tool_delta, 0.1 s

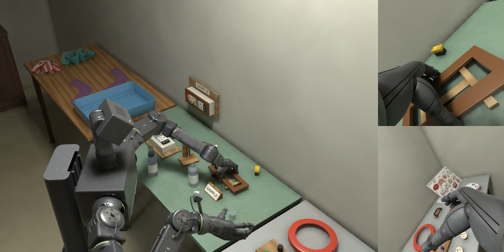R 116 973 917, 59 37 72, 75 9 -66, 81, tips 13 -10 103, 18 89 104, 3 90 105, -11 90 102, -24 88 86. L 146 1353 1558, 5 100 0, -86 4 -51, 81, tips 13 15 101, 17 -88 105, 4 -87 105, -10 -86 102, -24 -82 89. Base. Camera 1378, -2 56 83, 100 4 0

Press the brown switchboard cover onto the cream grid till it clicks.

R500500500 L500500501500500500495t500494502i500501500m500501501r500501500l500500500 B500500500
